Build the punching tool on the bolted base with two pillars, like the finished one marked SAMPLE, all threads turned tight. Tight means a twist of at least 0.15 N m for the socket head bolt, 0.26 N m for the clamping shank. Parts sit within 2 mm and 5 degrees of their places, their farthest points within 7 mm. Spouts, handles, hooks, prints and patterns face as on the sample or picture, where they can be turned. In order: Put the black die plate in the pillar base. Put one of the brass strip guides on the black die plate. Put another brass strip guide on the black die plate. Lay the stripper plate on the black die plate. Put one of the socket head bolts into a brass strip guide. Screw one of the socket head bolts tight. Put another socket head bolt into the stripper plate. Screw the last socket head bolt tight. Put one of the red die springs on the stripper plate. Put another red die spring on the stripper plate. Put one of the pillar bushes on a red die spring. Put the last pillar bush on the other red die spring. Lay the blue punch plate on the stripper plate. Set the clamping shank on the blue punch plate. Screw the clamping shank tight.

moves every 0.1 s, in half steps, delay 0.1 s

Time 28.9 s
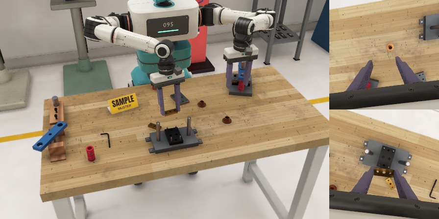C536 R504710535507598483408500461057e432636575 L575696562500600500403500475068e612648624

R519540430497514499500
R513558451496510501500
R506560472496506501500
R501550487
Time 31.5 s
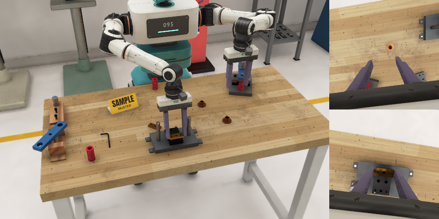C536 R509726516505598480403499474057e445648571 L575696562500600500403500475068e612649624

R499488503
hold
hold
hold
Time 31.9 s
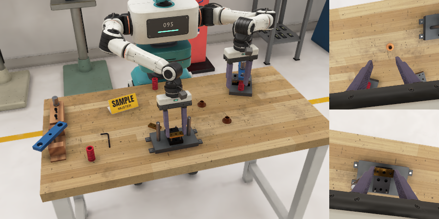C536 R509725516505598481403500474057e445648571 L575696562500600500403500475068e612648624

hold
R500502500
R500508500
R500512500
R500514500
R500514500
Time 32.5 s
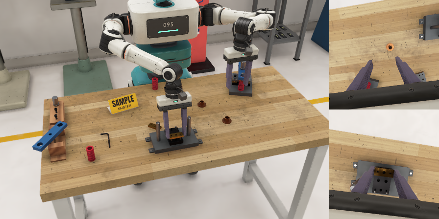C536 R509726516505598481403500474057e445648571 L575696562500600500403500475068e612648624

R500516500
R500516500
R500512500e504500499
R500508500
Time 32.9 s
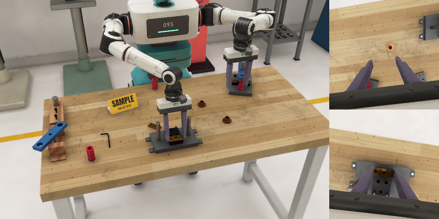C536 R509730516505598481403499474057e445650571 L575696562500600500403500475068e612648624

hold
R500502500
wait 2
R500500500502500499510
hold
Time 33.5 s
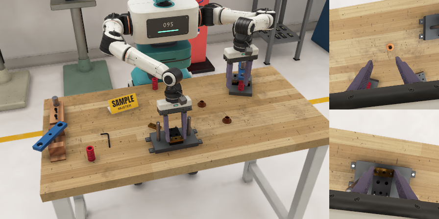C536 R509731516505598481403499474057e445650571 L575696562500600500403500475068e612649624

hold
hold
hold
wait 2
R500496500
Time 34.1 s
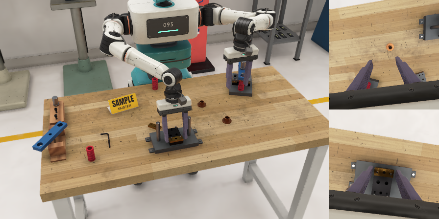C536 R509731516505598481403500474067e445650571 L575696562500600500403500475068e612649624

R500490500
R500476500
R500458500
R498436501500502500500
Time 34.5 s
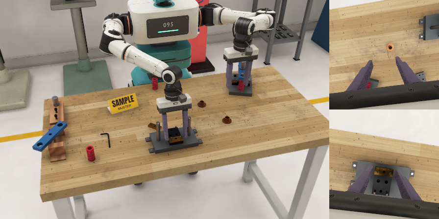C536 R509727516505598481403500474067e445649571 L575696562500600500403500475068e612649624

R494418506500504500511
R489418517503510498500
R483430525506518498500
R475456535508524497500
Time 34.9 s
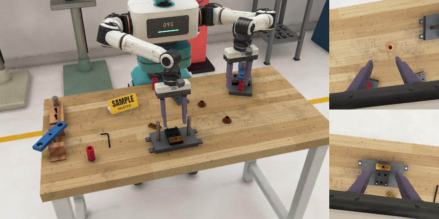C536 R507710518505598482402501480077e443641573 L575696562500600500403500475068e612649624

R469482544509530499500
R463508550511534498500e459480507
R463524553511536498500e456490505
R461538554511538498500e454502503
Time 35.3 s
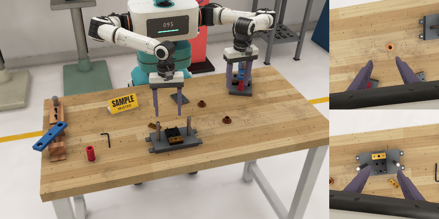C536 R500708528503599487400504504078e435636575 L575696562500600500403500475068e612649624

R461548554512538500500e459508503
R460556552512536500500e462512501
R463562550512536500500e465514501
R467564548510532501500
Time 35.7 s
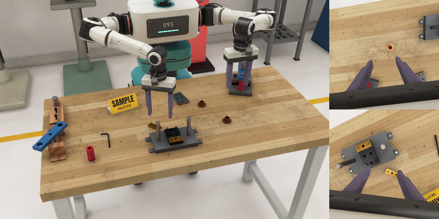C536 R492719540501600494405503531078e425637575 L575696562500600500403500475068e612649624

R471562540508526502500
R480552528506518501500
R488540515503512501500
R495524508503506501500
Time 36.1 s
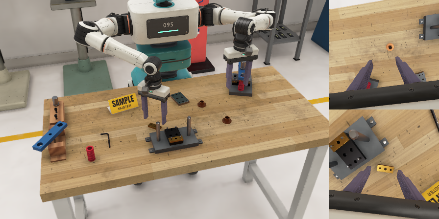C536 R487731547500600499412501548078e420640575 L575696562500600500403500475068e612649624

R499512503
hold
hold
hold
R500508500
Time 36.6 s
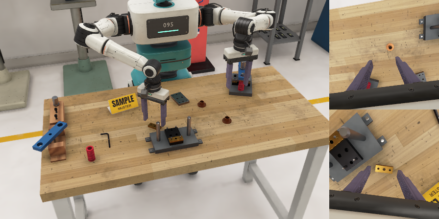C536 R486733548500600500413500549078e420642575 L575696562500600500403500475068e612649624

R500516500500498500500
R500524500
R501528502500498500500
R501524502
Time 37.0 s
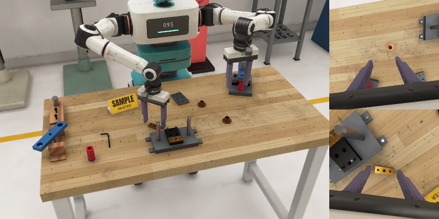C536 R486737548500600500412500548078e421644574 L575696562500600500403500475068e612649624

R500516500
hold
hold
hold
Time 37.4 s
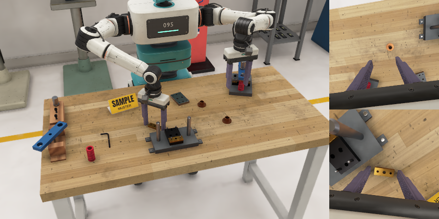C536 R486740548500600500412500548078e421646574 L575696562500600500403500475068e612649624

R500500500500500500460
R498500501500500500460
R498500501500500500460
R500500500
R500500500500500500460
R500500500500500500490
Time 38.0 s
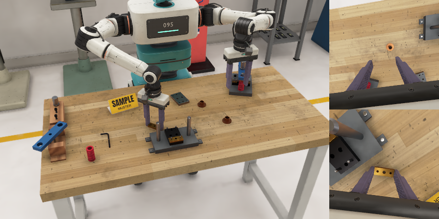C536 R486740548500600500412500548057e421646574 L575696562500600500403500475068e612649624

R500500500500500500490
R500500500500500500490
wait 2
R500496500500500500504
R500492500
R502478499500498500500
R505464497500494500500
R511452491500488500500
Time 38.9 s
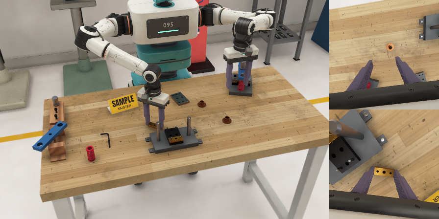C536 R486738548500600500412500547057e420645574 L575696562500600500403500475068e612649624

R517448486500482500500
R524454482500472500500e523482499
R531462478500466500500
R532468472498464501500
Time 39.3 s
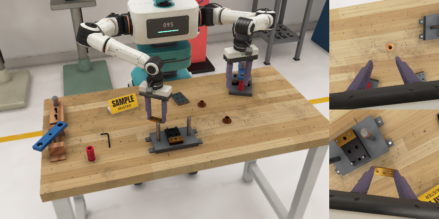C536 R490728545500600500406500535057e423641574 L575696562500600500403500475068e612649624

R532472472500462500500
R532472472500462500500
R533474474499462498500
R533478474497462499500
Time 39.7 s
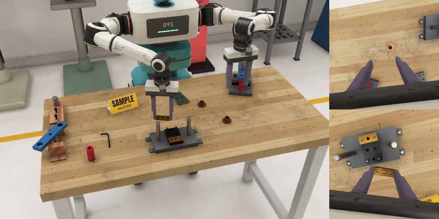C536 R497721539500600500400500507057e431641573 L575696562500600500403500475068e612648624

R531484475498464501500
R525502479500472500500
R519520485500478500500
R511532491499486498500
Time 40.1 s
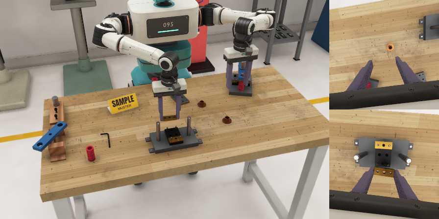C536 R503719534500600500402500481057e439643572 L575696562500600500403500475068e612648624

R506534494499494498500
R501524497
R500512500
hold
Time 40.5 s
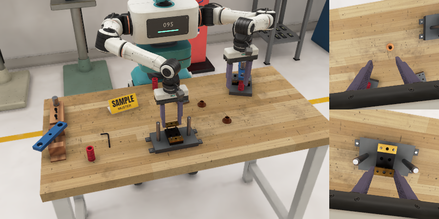C536 R505725532501600500403501475057e441647571 L575696562500600500403500475068e612648624

hold
hold
R500500500
R500502500
R500506500
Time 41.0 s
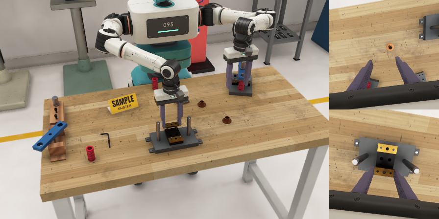C536 R505726533501600500403501475057e441647571 L575696562500600500403500475068e612648624

R500510500
R500514500
R500516500
R500516500
